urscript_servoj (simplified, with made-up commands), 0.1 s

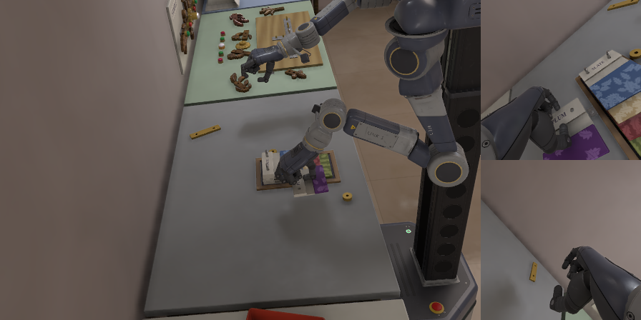R joints 94 72 -123 119 -22 -23 80, 470 -271 163, 55 2 -84, 81 25 53, 21, tips 16 21 107, 17 72 108, 7 44 74, -10 41 66, -22 39 60. L joints -38 -16 27 126 -2 -80 15, 359 180 71, -7 1 -100, -100 -2 7, 17, tips 17 -24 107, 17 -68 108, 6 -45 63, -10 -43 56, -22 -42 51. Torso joints 620. Base. Camera 390 1211 944, 9 -80 -60, -99 -1 -14
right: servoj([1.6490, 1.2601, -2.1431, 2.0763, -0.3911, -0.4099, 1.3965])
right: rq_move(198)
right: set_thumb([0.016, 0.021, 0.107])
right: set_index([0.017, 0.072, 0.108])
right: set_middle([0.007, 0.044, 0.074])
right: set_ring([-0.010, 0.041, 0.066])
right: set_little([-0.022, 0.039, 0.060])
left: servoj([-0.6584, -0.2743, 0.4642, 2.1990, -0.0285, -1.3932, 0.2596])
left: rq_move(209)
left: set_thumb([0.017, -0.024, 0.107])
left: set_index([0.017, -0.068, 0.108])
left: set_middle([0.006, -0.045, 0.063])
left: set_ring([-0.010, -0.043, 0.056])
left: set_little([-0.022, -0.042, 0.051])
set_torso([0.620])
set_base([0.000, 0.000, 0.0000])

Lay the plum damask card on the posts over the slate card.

right: rq_move(197)
right: set_thumb([0.016, 0.022, 0.107])
right: set_middle([0.007, 0.043, 0.073])
right: set_ring([-0.010, 0.040, 0.065])
left: servoj([-0.7207, -0.1317, 0.3780, 2.1294, -0.1534, -1.4675, 0.3409])
left: rq_move(251)
left: set_thumb([0.018, -0.035, 0.103])
left: set_index([0.019, -0.057, 0.103])
left: set_little([-0.021, -0.041, 0.051])
set_base([0.000, 0.000, -0.0001])
